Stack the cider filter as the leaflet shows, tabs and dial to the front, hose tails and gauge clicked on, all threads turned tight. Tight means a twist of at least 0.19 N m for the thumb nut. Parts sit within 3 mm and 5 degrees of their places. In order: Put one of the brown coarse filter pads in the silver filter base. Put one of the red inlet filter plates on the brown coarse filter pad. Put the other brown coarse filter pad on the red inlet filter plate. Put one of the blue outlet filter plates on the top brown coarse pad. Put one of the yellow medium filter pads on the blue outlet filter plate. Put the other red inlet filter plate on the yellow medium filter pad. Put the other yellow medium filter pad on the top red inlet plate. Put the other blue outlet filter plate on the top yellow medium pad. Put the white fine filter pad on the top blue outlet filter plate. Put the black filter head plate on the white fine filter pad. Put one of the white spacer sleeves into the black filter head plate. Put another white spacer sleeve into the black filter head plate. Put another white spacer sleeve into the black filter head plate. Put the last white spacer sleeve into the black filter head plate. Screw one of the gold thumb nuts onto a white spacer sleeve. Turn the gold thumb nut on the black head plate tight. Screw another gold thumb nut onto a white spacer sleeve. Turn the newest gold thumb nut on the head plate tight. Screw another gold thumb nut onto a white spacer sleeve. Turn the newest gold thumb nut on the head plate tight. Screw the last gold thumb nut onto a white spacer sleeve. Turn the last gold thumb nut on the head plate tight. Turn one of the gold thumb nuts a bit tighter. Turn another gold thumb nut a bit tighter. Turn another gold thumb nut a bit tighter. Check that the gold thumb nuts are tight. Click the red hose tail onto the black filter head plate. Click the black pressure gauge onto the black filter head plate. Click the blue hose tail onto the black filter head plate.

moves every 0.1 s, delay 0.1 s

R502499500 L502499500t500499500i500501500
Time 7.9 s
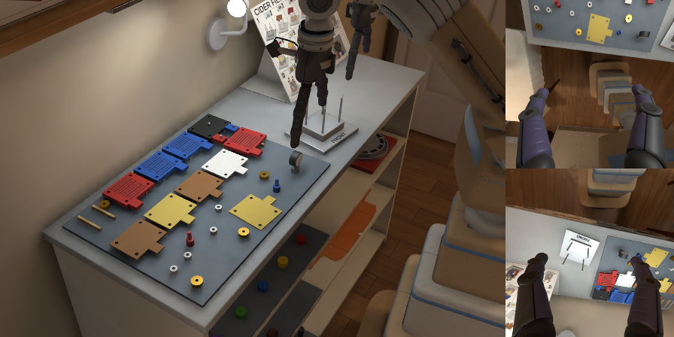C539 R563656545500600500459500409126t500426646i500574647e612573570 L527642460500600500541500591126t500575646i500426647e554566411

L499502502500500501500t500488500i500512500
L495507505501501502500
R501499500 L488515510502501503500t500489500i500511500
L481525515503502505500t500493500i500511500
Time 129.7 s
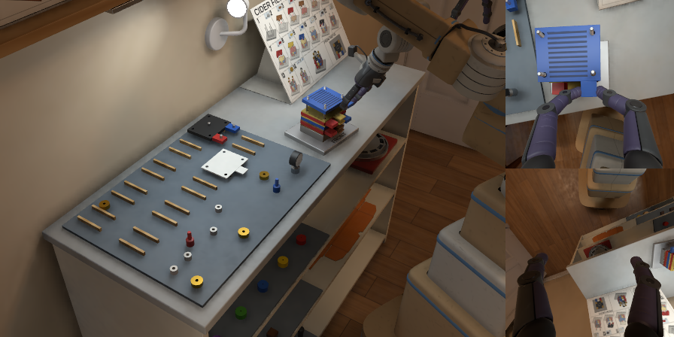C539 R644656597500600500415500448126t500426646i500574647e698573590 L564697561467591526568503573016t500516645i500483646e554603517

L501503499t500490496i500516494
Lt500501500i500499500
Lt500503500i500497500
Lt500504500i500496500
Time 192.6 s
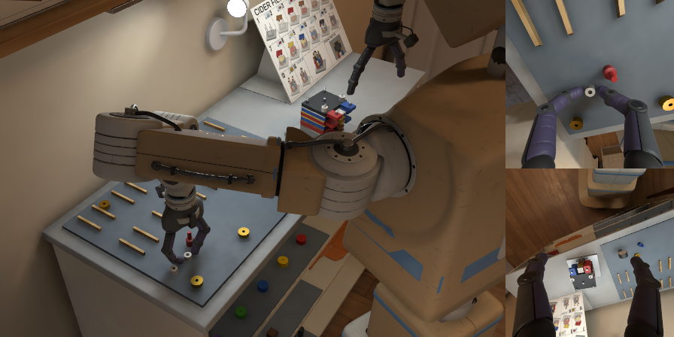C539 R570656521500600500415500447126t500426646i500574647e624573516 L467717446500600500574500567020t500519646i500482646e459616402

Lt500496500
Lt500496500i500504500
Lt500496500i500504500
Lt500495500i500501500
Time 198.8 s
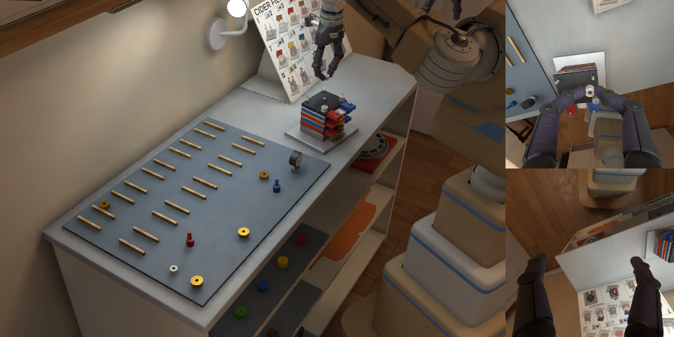C539 R625656603500600500416500446126t500426646i500574647e679573597 L549681575500600500574500567010t500514646i500487646e542593522

hold
hold
L502502503t500495498i500509497
L502506505
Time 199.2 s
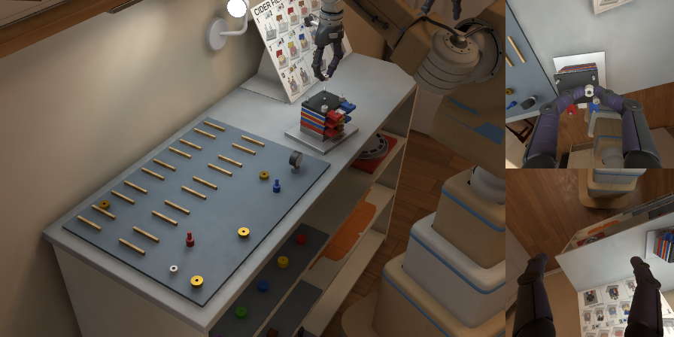C539 R625656603500600500416500446126t500426646i500574647e680573598 L549681574500600500574500567010t500513646i500486646e542593522

L502509505
L502510504
L501509502
L501508500
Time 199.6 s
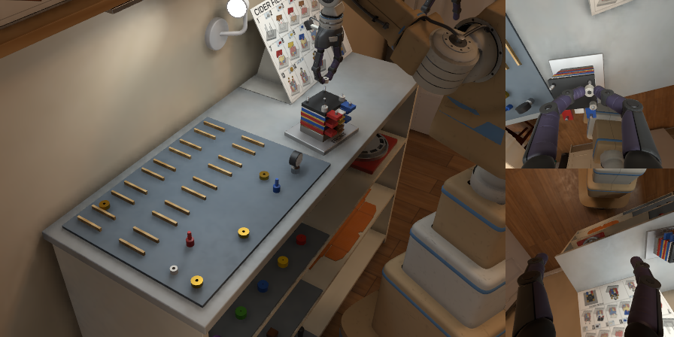C539 R625656603500600500416500446126t500426646i500574647e679573597 L549685577500600500574500567010t500513646i500486646e544596525

hold
L501500498
hold
hold
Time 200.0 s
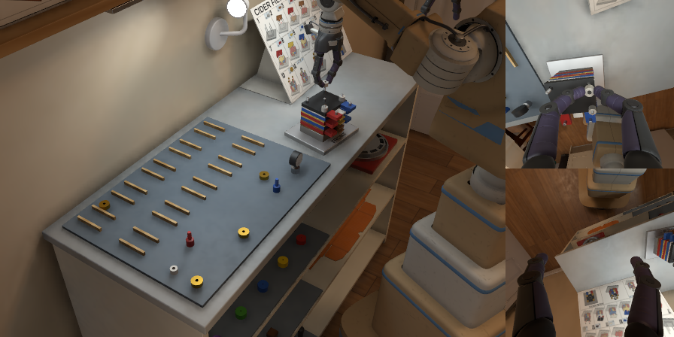C539 R625656603500600500416500446126t500426646i500574647e679573597 L549688577500600500574500567010t500513646i500486646e544598526

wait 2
L501498499
L502498500
hold
L501499499
hold
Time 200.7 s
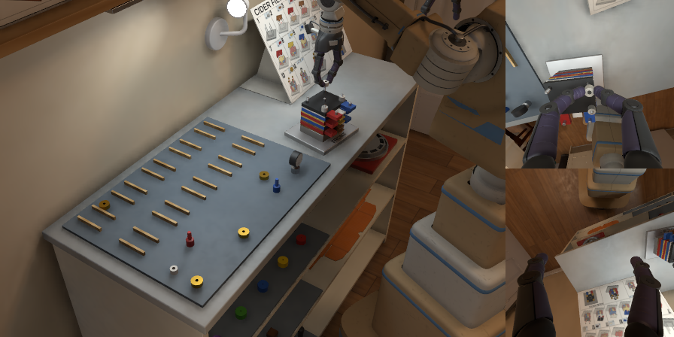C539 R625656603500600500416500446126t500426646i500574647e679573597 L550688577500600500574500567010t500513646i500486646e544598526

hold
L500499498
L500499497
hold
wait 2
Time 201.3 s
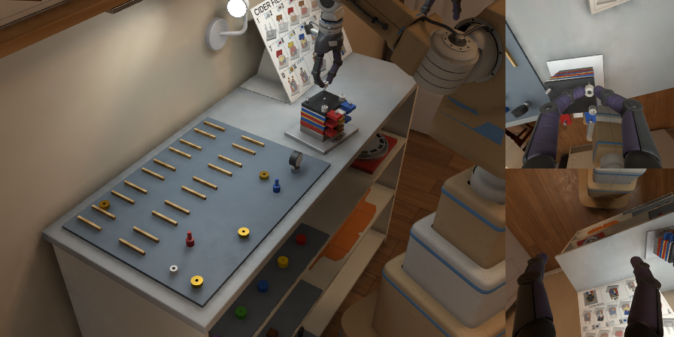C539 R625656603500600500416500446126t500426646i500574647e679573597 L549688577500600500574500567010t500513646i500486646e543598526

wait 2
L501501498
L501503498
L500506499
L500508499
L501508499
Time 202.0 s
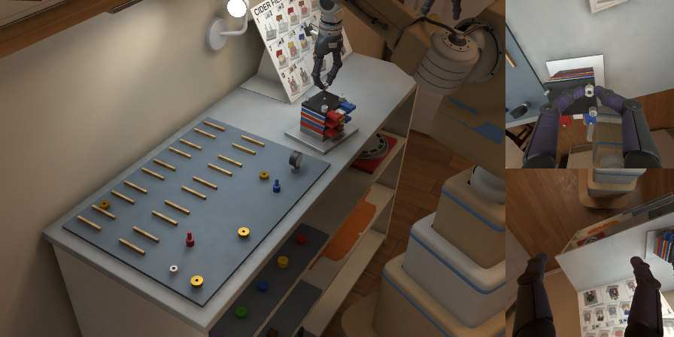C539 R625656603500600500416500446126t500426646i500574647e679573597 L549689577500600500574500567010t500513646i500486646e543599526

L501506499t500496498i500507497
L501504499t500499499i500502499
Lt500501500i500499500
Lt500503500i500496500
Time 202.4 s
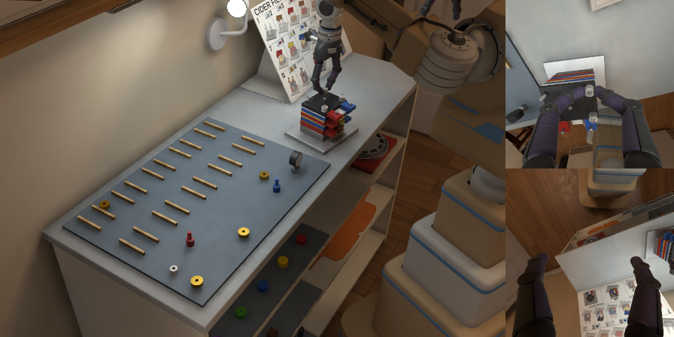C539 R625656603500600500416500446126t500426646i500574647e679573597 L549693577500600500574500567011t500514646i500486646e543601526

Lt500505500i500494500
Lt500507500i500492501
Lt500505500i500492501
Li500493501
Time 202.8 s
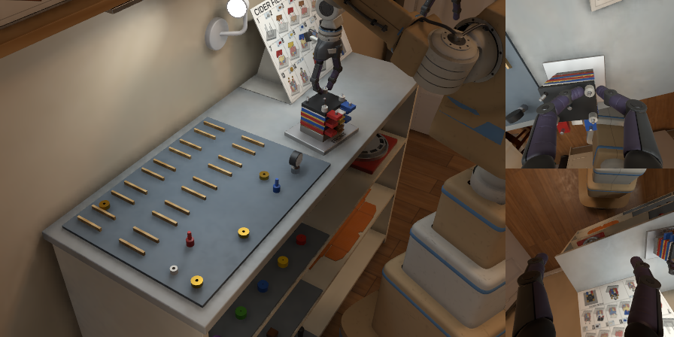C539 R625656603500600500416500446126t500426646i500574647e679573597 L549693577500600500574500567020t500519646i500483646e543601526

Li500494501
Li500495501
hold
hold
L501491498
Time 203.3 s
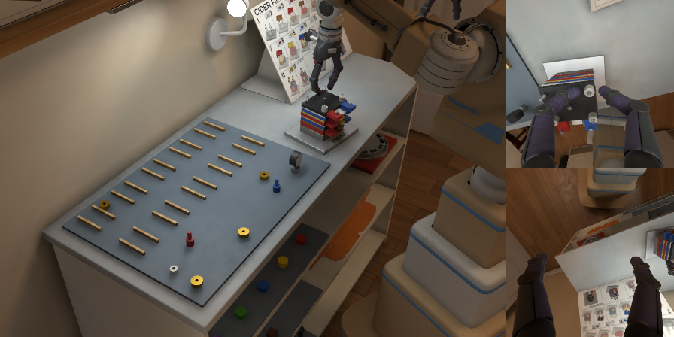C539 R625656603500600500416500446126t500426646i500574647e679573597 L549693577500600500574500567027t500522646i500478646e543601526

L499483496i500497501
L493478487500498500500i500501500
L486478476500495500500i500503500
L478486465500493500500i500504500
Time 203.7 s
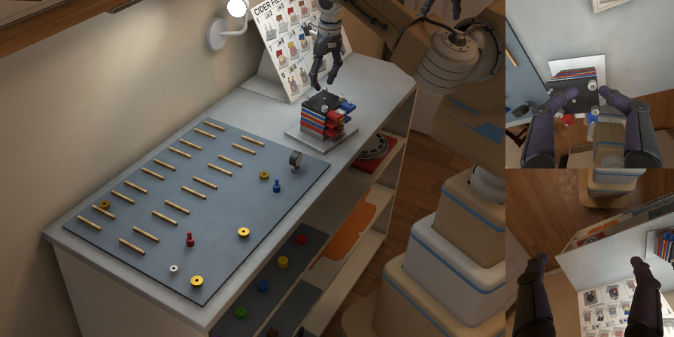C539 R625656603500600500416500446126t500426646i500574647e679573597 L548687575500600500573500568030t500522646i500475647e541597523

L473495457500492500500
L471500454499491500500
L470502455499490500500
L469506457499489500500
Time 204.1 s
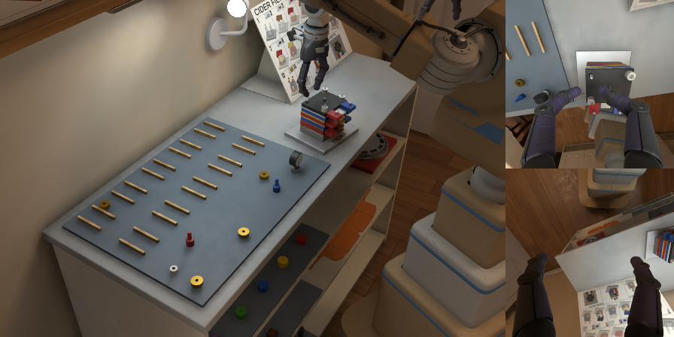C539 R625656603500600500416500446126t500426646i500574647e679573597 L535684555500600501563500578026t500522646i500479647e525595502

L469510460499489500500
L468515462499487500500
L467520463500486500500e487513469
L468522465500486500500
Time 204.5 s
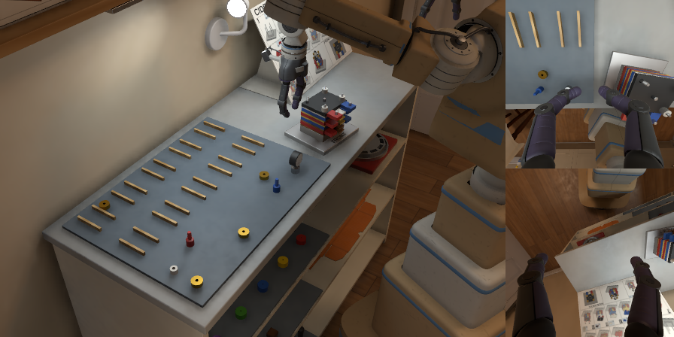C539 R625656603500600500416500446126t500426646i500574647e679573597 L522689540500600500550500587026t500522646i500479647e519599490

L470520469500487500500
L477515476500490501500
L487508485500494501500
L495503493
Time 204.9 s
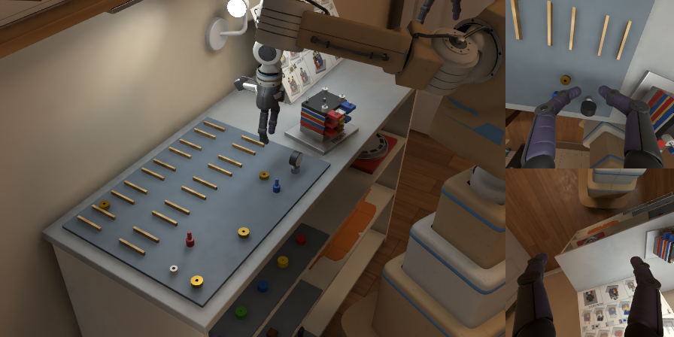C539 R625656602500600500416500446126t500426646i500574647e679573598 L509698527501600500533499594026t500522646i500479647e516604478

L499500498
hold
hold
hold
L502498500500499500500
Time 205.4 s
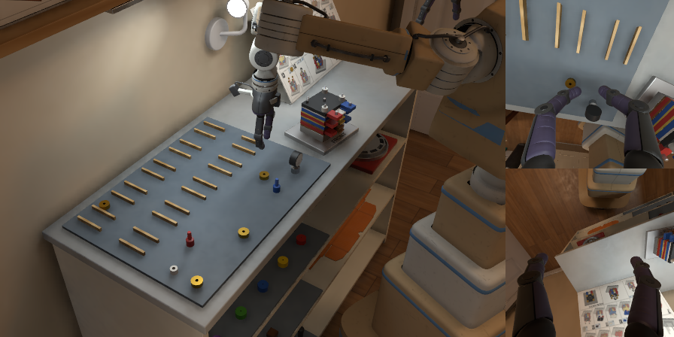C539 R625656603500600500416500446126t500426646i500574647e679573598 L507699525500600500531500595026t500522646i500479647e515605477

B499501500
B497505500
B494512500
B490519500
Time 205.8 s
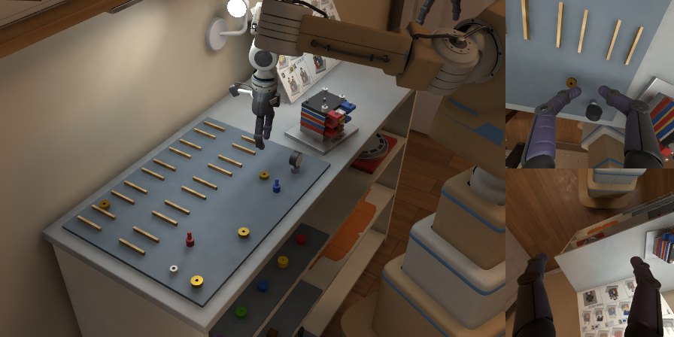C539 R624656601500600500416500446126t500426646i500574647e679573597 L507699524500600500530500595026t500522646i500479647e515605476

B486524500
B483530500
B480536500
B478540500
